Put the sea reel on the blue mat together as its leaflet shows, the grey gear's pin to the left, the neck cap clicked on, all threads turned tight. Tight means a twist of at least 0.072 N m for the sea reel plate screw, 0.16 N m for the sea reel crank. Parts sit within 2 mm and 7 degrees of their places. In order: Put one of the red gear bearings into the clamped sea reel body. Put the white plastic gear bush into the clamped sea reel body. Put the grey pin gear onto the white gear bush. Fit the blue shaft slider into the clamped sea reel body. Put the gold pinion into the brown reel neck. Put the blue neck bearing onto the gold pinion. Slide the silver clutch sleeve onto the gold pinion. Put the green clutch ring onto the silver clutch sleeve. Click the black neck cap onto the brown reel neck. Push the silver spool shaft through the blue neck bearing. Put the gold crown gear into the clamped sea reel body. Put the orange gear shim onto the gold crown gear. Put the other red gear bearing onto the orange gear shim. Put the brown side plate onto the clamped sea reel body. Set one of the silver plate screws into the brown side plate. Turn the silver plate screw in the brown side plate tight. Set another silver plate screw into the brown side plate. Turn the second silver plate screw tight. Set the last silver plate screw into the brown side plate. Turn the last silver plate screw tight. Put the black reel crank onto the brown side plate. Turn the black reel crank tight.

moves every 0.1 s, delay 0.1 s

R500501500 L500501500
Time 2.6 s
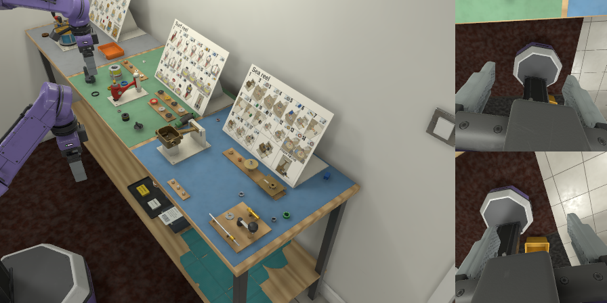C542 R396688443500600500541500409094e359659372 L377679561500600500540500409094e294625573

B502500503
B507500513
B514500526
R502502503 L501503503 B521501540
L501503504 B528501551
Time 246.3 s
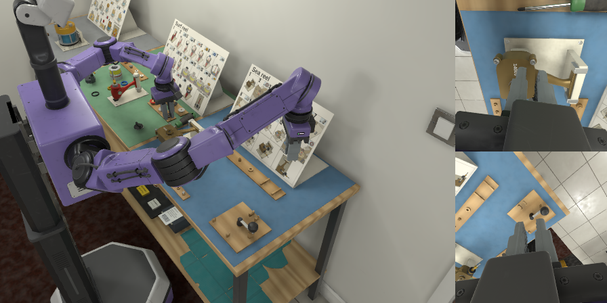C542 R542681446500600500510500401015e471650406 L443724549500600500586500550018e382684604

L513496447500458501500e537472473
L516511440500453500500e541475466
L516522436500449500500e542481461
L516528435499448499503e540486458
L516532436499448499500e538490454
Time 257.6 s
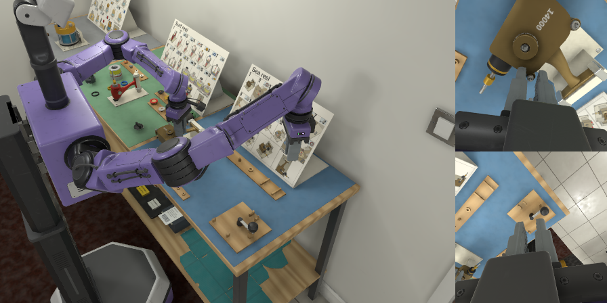C542 R542681446500600500510500401015e471650406 L455735535500600500528500596015e396672594

L500500500500429500500e499475494
L500500500500428500500
L500501500500428500500e499474491
L500501500500428500500
L499501500500428500500e498473489
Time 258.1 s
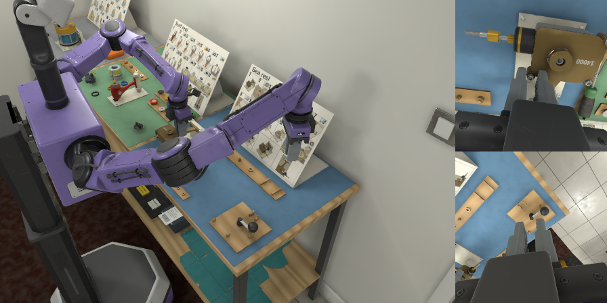C542 R542681445500600500510500401015e471650406 L455735535500600500426500567015e396661590

L500500500500428500500
L500501500500428500500e498472485
L500501500500428500500
L500501500500428500500e498472481
L499500500500429500500
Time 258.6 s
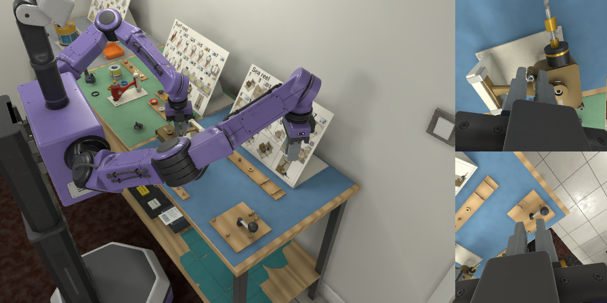C542 R542681445500600500510500401015e471650406 L455735535500600500407500462015e395648583

L499501500500429500500e498473477
L499501500500429500500
L500501500500428500500
L500500500500428500500e497475470
L500500500500428500500
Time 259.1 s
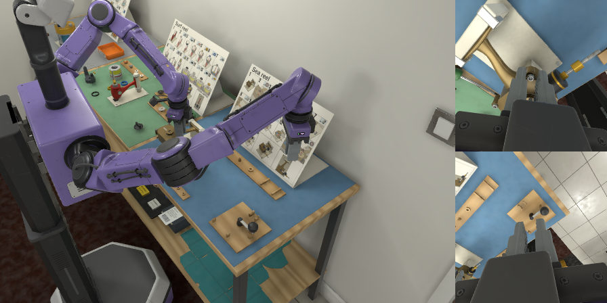C542 R542681446500600500510500401015e471649406 L455735535500600500494500400015e394636571

L500501500499429500500
L500501501499429500500e497480464
L500501500500428500500
L500500500500428500500e497486463
L500501500500429500500
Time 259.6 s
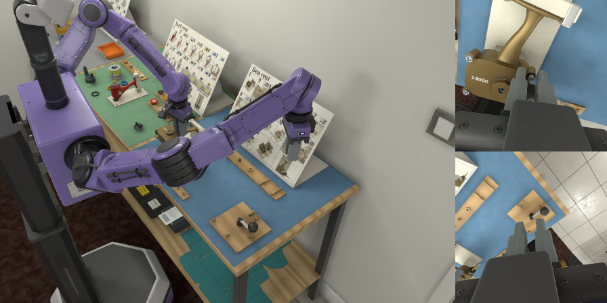C542 R542681446500600500510500401015e471649406 L455735535500600500587500451015e394628554

L500501500500442500500
L500501501500466500500
hold
hold
hold
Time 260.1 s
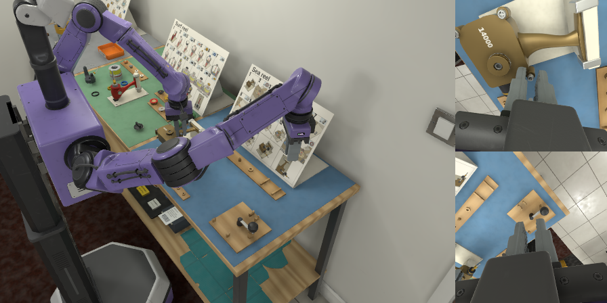C542 R542681445500600500510500401015e471650406 L456735535500600500599500513015e393626546

L499501500500500500485
hold
hold
hold
L500501500500514500500
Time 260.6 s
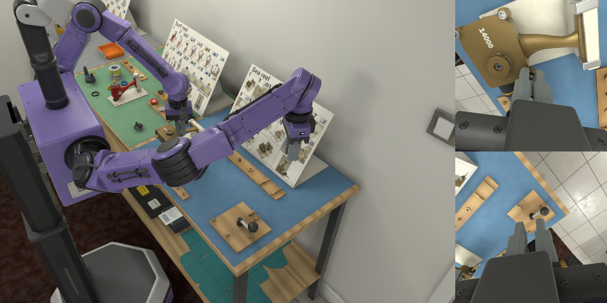C542 R542681445500600500510500401015e471650406 L455735535500600500599500513007e393626546

L500501500500538500500e500504523
L500502499500559500500
L500502499500569500500
L499502499499571500500e500514541
L499502499499572501500
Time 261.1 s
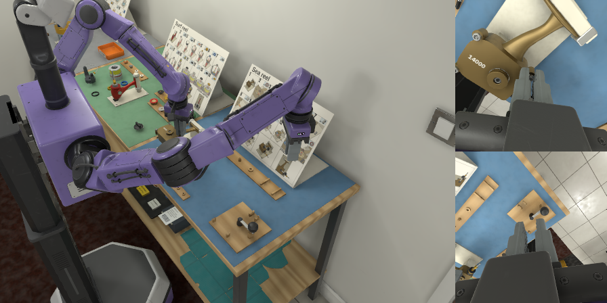C542 R542681446500600500510500401015e471650406 L456735535500600501590500455007e393628555

L499502500499572501500e501521542
L499501500500572501500
L499501500500572500500e501524537
L499502500500572500500
L499502500499572500500
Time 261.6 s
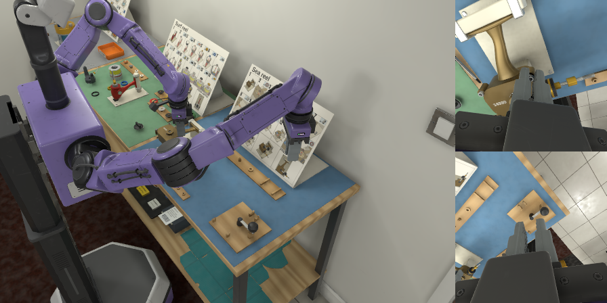C542 R542681445500600500510500401015e471650406 L456735535500600501499501400007e394637572

L499502500499572501500e501528528
L499501501500572501500
L499501501500572500500e501529523
L499501501500572500500
L499501501500572500500e500529519
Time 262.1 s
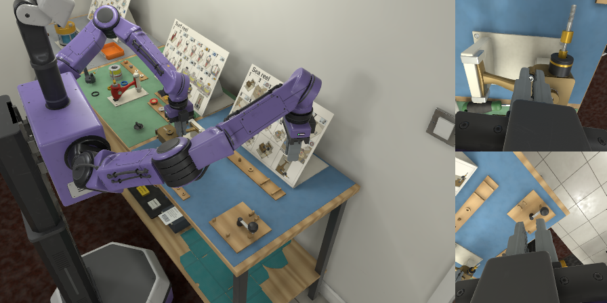C542 R542681445500600500510500401015e471649406 L456735535500600500405500468007e395651586

L499501501500572500500
L500501501500572500500
L500501501500572500500e500526512
L500501501500572500500
L500501501500572500500e500528510
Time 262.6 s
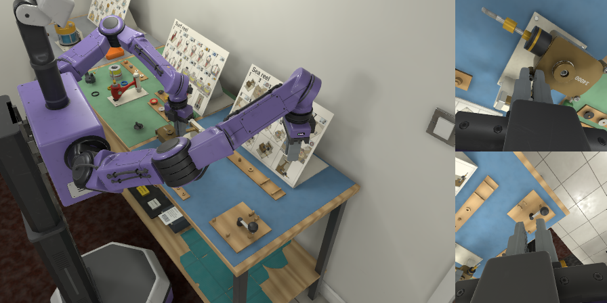C542 R542681445500600500510500401015e471650406 L455735535500600500423500564007e396661590

L500501501499571500500
L500501501499571500500
L501501501499571500500e501526505
L501501500500559499500
L501501500500535499500
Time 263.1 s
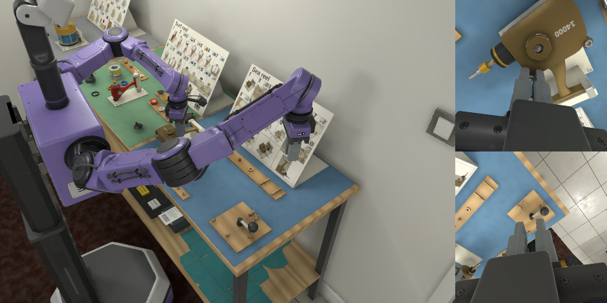C542 R542681445500600500510500401015e471649406 L455735535499600500534500594007e396676594

hold
L500501500500502500500
hold
hold
L500501500500499500510
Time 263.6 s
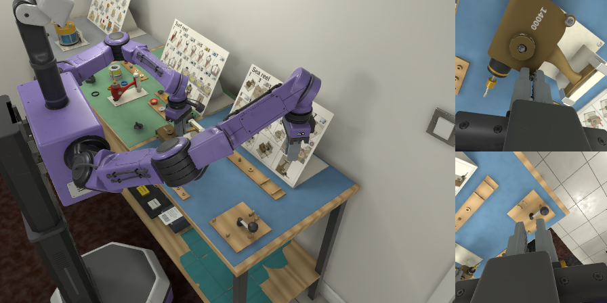C542 R542681445500600500510500401015e471649406 L455735535500600500552500585007e396677595

L500501500500499500508
hold
hold
L500501499500487500500
L500501499500463500500
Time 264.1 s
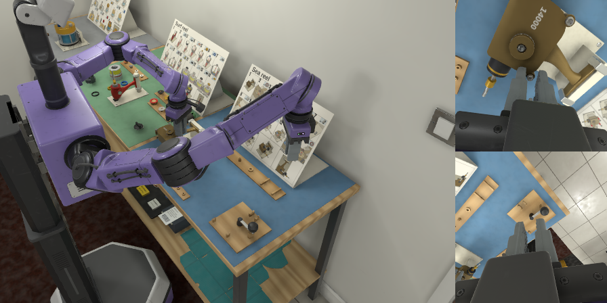C542 R542681445500600500510500401015e471649406 L455735535500600500552500586015e396677595

L500501500500441500500e499479497
L500501500500431500500
L500501500500429500500
L500501500500428500500e498473493
L500501500500428500500
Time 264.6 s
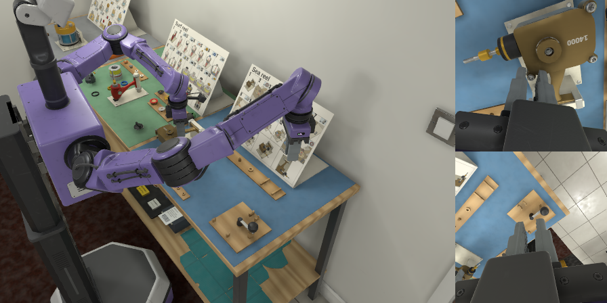C542 R542681445500600500510500401015e471649406 L455735535500600500473500596015e396668593

L499501500500428500500e498474491
L500500500500428500500
L500500501500428500500e498473488
L500501500500428500500
L500501500500428500500e497473485
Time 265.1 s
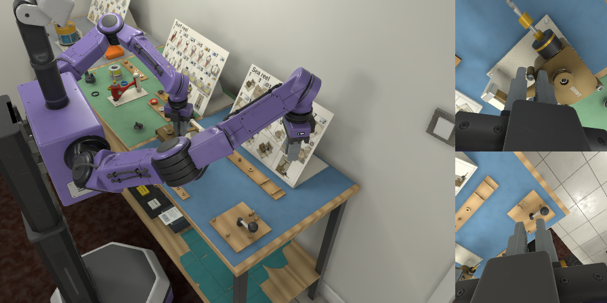C542 R542681445500600500510500401015e471649406 L455735535500600500402500517015e396656588

L499501500500429500500
L499501500500429500500e497472480
L500501500500429500500
L500501500500428500500e498473475
L500500500500428500500
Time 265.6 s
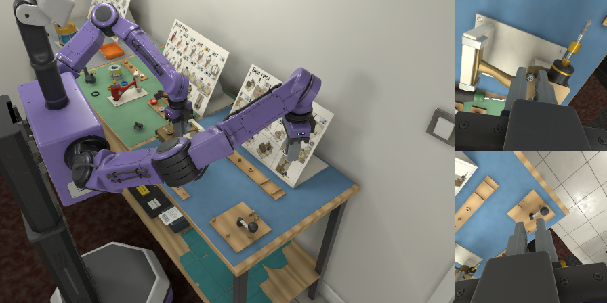C542 R542681445500600500510500401015e471650406 L455735535500600500441500419015e395644580

L500500500500428500500
L500501500500428500500e497476468
L500501500500428500500
L500501500500429500500
L500501501500429500500e496482463
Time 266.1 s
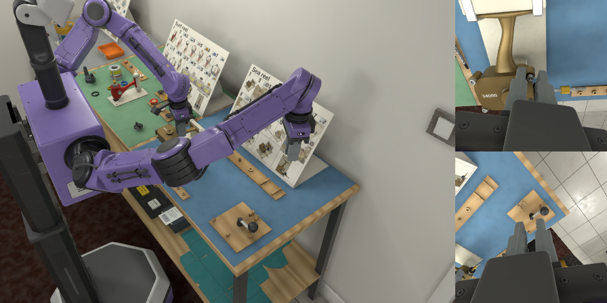C542 R542681445500600500510500401015e471649406 L455735535500600500558500418015e394631562

L500501500500429500500
L499501500500428500500
L500500500500442499500e497491470
L500500501500466499500
hold
